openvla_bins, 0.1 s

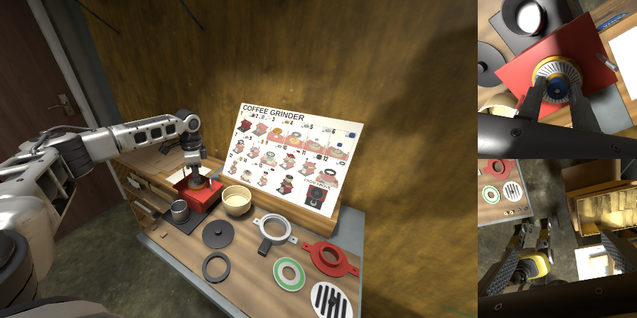R 372 9 0, 0 84 54, 86 27 -43, 110. L -153 62 641, 0 84 54, -23 -53 82, 32. Base. Camera 549, 0 -84 -54

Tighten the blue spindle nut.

128 128 128 128 128 128 255 128 128 128 128 127 128 40 128 128 128
